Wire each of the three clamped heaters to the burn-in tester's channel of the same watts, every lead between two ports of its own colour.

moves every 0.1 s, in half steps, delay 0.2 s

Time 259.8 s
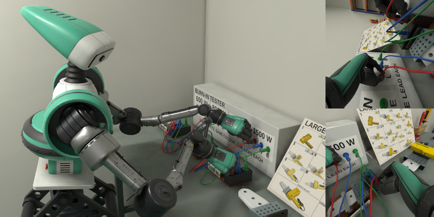C520 R562668553531577555585503447000t514536624i517557626m507545563r490543556l478542551e492643461 L585659586572567517458524587000t513463624i518444626m507455563r490457556l478458551e462647617

R504496505481502506500t501498500i501501500 L517504510512510504500t506467482
R505494506475500507500t501498499i500501499 L513510512t507472485
R505494506476500505500t501498499i500502499 L513512512503502502500t504505503i499496502m500502511r500502510l501503508
R504496505483500503500t501495500i499506499m500498503r500498503l501498502 L511512513t504502503i499499502
Ri499504499m500499503r500497504l500499503 Lt503502503i499497501
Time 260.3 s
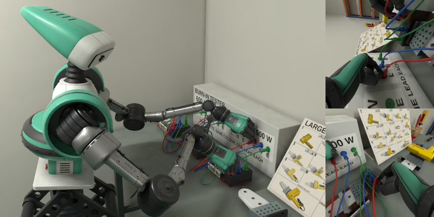C520 R562668553529584547583503444004t514533625i516560627m507545563r490543556l478542551e495642467 L588658587573567516465516592000t511455621i518451624m507455563r490457556l478458551e466642617

Rt500499500m500499507r500498507l500498506 Lt503498500i502511496
Rl500499504 Lt504484493i505526488m500500498r500500498l501499498
Rt500501500r500500504 Lt506473484i507538479m500500497r500500497
R504502501i500499500m500500502l500500502 Lt506473485m500500497r500500497l501499497
Rm500500502r500500502 Lt506478489i506531484m500500497r500500497l500500498
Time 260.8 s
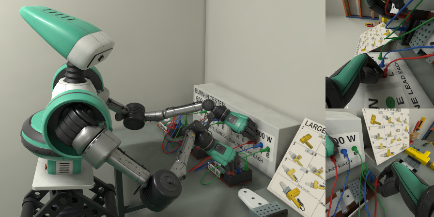C520 R561667554528587540583499444009t515530624i515564625m507544569r490540563l478540557e497641469 L588657588573567517465515592000t513453622i517445626m507457574r490459565l479461559e467641618

L504504501t505483492i505526487m500500497r500500497l500500498
Rm499500502l501500501 L504504501500500500500t504488495i503520491m500500497l500500498
Rm499500502 Lt504493498i503515495r500499498l500499498
Rm500500502 Lt503498500i501509497r500499500l500499500
L505506504m500500501r500500501l500500501
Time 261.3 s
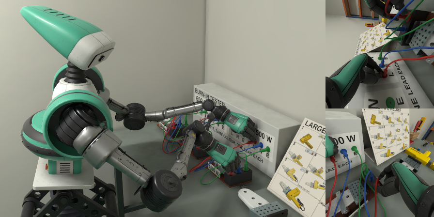C520 R562667554528587540583499444008t515530624i516563625m507543572r490540566l478540559e497641469 L588657587572567517465515592000t513454622i517447626m507457568r490459560l479460555e466642618

R502502501t500501500 Lt502497499i500510496m500500502r500500502
Rt500505500i500496500 L505506506490490500500t503499500i501508498m500500502r500500502l501500502
L505506506477478498500t502507501i499500499m500500504r500500502
Rt500505500i500496500 L505506504478480496500t502514502i498493499m500500505r500501503l500500503
Rt500505500i500496500 L505508504488490499500t502515502i499492499r500501503l500500502
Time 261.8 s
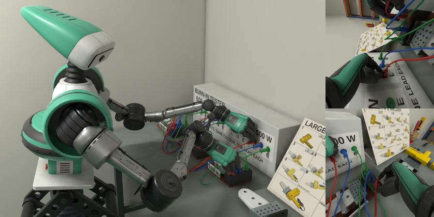C520 R562667554528587540583499444006t515532624i516563625m507543574r490540566l479540559e497641469 L588657587573567516463518591000t513454623i517446626m507457569r490459562l478460555e466642617

Rt500502499i500498499 Lt501514502i499492500r500500502
R502502501t502517494i503483494m500500498r500500499l500500499 Lt500510501i499492501r500500502l500500501
R502506501498498499500t504531485i506470485m500500497r500500497l500500497 L502502501i499492501
R499512502498494499500t505538479i508464479m500500497 Li498491501l500501501
R497518500497492498500t505537480m500500497r500500497l501500498 L498506499504498491500t499499499i498492501
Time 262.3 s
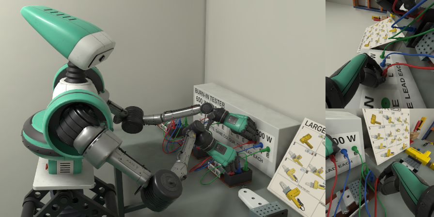C520 R562667554528587540583499444001t515536624i516559625m507544574r490540566l479540559e497641469 L589658588572568516455527585007t516471625i516441624m507457574r490460565l478460558e464645616

R497524498497492498500m500500497r500500497l501501498 L492514494511498478500t499497499i498493501
R497530498497492498500m500500497l501501498 L487522491515498469500t500497500i499494502
R495534496m500500497r500500497l500500498 L484524491516498467500t500498500i500501500
R497528498m500500497l500500498 L488516493512498477500i500504500
Rt504536480m500500497r500501497l500500498 L495506496505500489500
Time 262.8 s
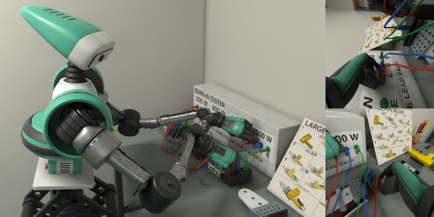C520 R561669554528587541586496449000t516538624i516558625m507544569r490540561l479540555e496641467 L587660587580557521458527587012t515471624i515432626m507457574r490460566l478461559e460649616

Li500503500
Rm500500497l500501498
Rm500501498r499501498
hold
L504504501
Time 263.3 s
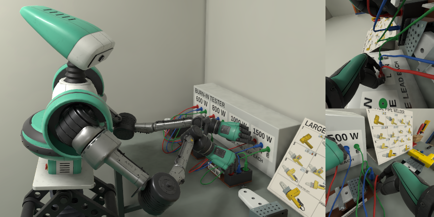C520 R561670553529587541586495450000t519538623i516558625m507544564r491541557l479541551e495642467 L585661586585547524460527588008t515470624i515437626m507457574r490460566l478461559e456652616

L506504502
hold
hold
hold
R500512500500508507500t501524489i505475488r500501500 L500500500t500497500i501505500
R500504500503514510500t500506498i501494498r500501500 L500498497t500496500i501506500
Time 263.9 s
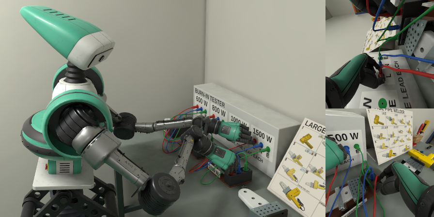C520 R561670553529587541586495450000t519538623i516558625m507545563r490542556l479541551e495642467 L586661586585547524460527588008t515470624i515437626m507457574r490460566l478461559e456652616

R502502501t500499500i500501500r500499500 Lt500496500i501506500
Rt500499500i500501500r500499500 Lt500496500i500501499
Rt501499500i500501500 Lt500496500
Rt501499500i500502500 Lt501488496i502515495m500500499r500500499l501500499
Rt499494500i499505500m500500502r500500502l500499501 L504498505503502500500t502479491i504525490m500500497r500500497l501500497
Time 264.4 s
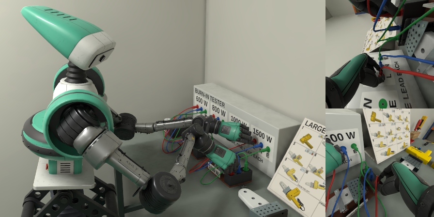C520 R561670553528587541583499445002t518536624i516561625m507545563r490541556l479541551e495642469 L586661586585547524460527588003t515466625i516441626m507457574r490460566l478461559e456652616

Rt497493500m500499505r500501504l500498505 L509498509506504502500t503479491i505526489
Ri500502500m500499504r500499504l500499504 L511498513508504503500t502476490i504526488m500500497r500500497l501500497
Rm500498505r500499503l500499503 L515496516509504501500t503472488i504529486m500500497r500500497
Rt499500501i500499500m500498504r500498504l500500502 L519498519507502500500t503469485i506532483m500500497r500500497l500499498
Rm499499504 L520498520t504466482i507535479m500500497r500500497l500500498
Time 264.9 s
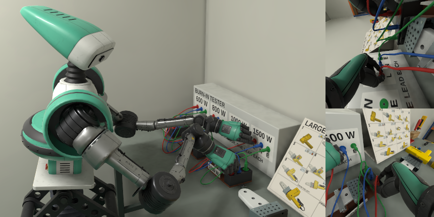C520 R561670553528587540583499444010t517529624i515566625m507544567r490541560l478540555e495642469 L586661586585547523462524589000t516465624i517444625m507457571r490460563l479461556e457650618

Rr500500502l501500502 L519496519t504464481i507538477m500500497r500500497l500500498
Rt499500500m500501502r500500502 Lm500500497l500499498
R500500503l500500502 Lt502469483i508537477m500500497r500499498l500499498
Rm500501502r500500502l500500502 Lm500500497
R494494498 Lt498481490i505525486m500500499
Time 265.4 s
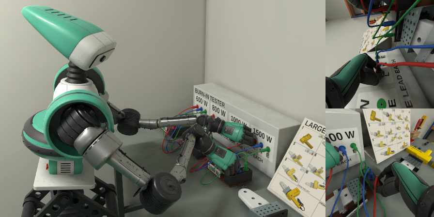C520 R562671553528587540583500444010t515529625i515565625m506542572r490540564l479539558e495642469 L589663587584548523463520591000t522453620i518450624m507456566r491460558l479460553e459648619

R483478480 L502480511t499494497i502509496m500500501
R469456460 Lt499501500i501500500r500501501l500500501
R458434442e496482440 L500482510t498501500i500500499
R456422428e493474431 Lt498502500i499501499
R459420413e488470422 Lt498502500i499501499
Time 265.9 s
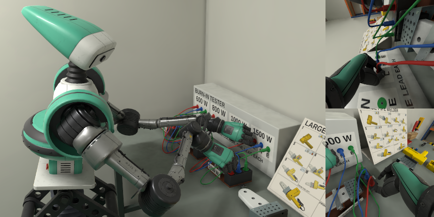C520 R557664548528587541583499444010t515529625i515565625m506543574r490540566l478539559e495641465 L589662588585548524463520591000t524454620i518446625m507456565r491460558l478459552e459648619

R469426403e478464415 Lt498507501i499496499m500500502r500500501l500501501
R479438393499500502500e468458405 Lt495511503i498491500m500500505r500500502l500500502
R489446386e455450398 Lt494512504i497489500m500500506r499499504l500500502
R497458379e443442394 Lt495509503i497489501m499500506r499499504l501501505
R503468376e432430396 L502484501t496507502i496489501r500499503
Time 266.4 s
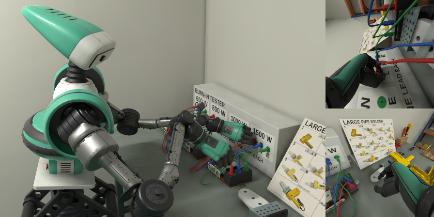C520 R549647524528587540583499444010t515529625i515565625m506543574r490540566l478539559e490633444 L589663589584548524463520591000t520463622i518442624m507457569r491460560l478460554e459648619

R509478385e430420407 L495498496492496497500t495506501i497493501r500500502l500501504
R511484399 L490506490488492496500t496503501m500500501r500500503l500500502
R510490418 L490508490490494497500t499493499i501508499m500500499r500500501l500499500
R507492436 Lt501484496i503517496m500500497r500500497l501500497
R504496464500502500500 Lt500502500i500501500m500500501r500500501l500500501
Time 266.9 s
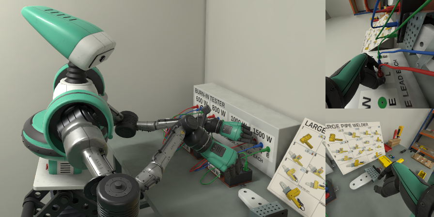C520 R551641498528587540583499445010t515529625i515565625m506543574r490540566l478539559e473615419 L587661588585547524461525589014t515471624i514429625m506456574r490460565l478461559e457651618

R502498487 Li499497501l500500501
Lt499510502i499495502r500500502l500500502
Lt500504501i500499501
hold
Li500501500
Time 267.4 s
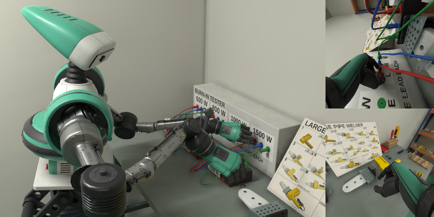C520 R552640489528587540583499444010t515529625i515565625m506543574r490540566l478539559e467606414 L587662587585547524460527588012t515472624i515434625m506457574r490460566l479461559e456652617

L498498499
L496496499
hold
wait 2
L477478488
L450456476
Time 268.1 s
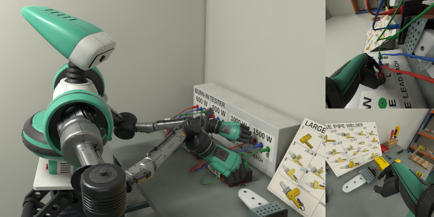C520 R552640489528587540583499444010t515529625i515565625m506543574r490540566l478539559e467606414 L586661587585547524460527588012t515472625i515434626m506457574r490460566l479461560e456652617

L429434465
L418424463e457530481
L415416460
L418414463
L428414467
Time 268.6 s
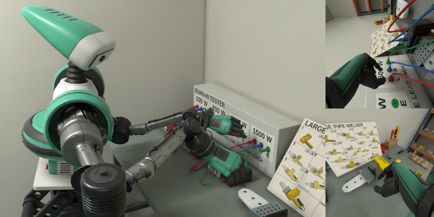C520 R552640489528587540583499444010t515529625i515565625m506543574r490540566l478539559e467606414 L573649581585547524461527588012t515472625i515434626m506457574r490460566l479461560e448658615

L441418472
L456428478
L469444485e515498489
L483468493
L495488496
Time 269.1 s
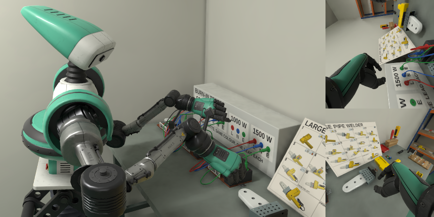C520 R552640489528587540583499444010t515529625i515565625m506543574r490540566l478539559e467606414 L556629573585547524460527588012t515472625i515434626m506457574r490460566l479461560e446659612

hold
L500500500
hold
hold
hold
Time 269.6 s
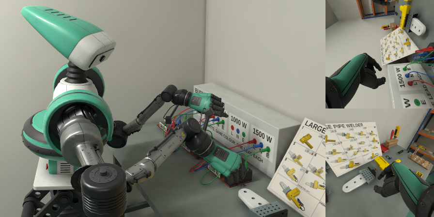C520 R552640489528587540583499444010t515529625i515565625m506543574r490540566l478539559e467606414 L554625572585547524460527588012t515472625i515434626m506457574r490460566l479461560e447659611

hold
hold
hold
hold
hold
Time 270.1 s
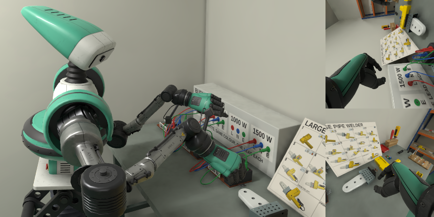C520 R552640489528587540583499444010t515529625i515565625m506543574r490540566l478539559e467606414 L554625572585547524460527588012t515472625i515434626m506457574r490460566l479461560e447659611

done
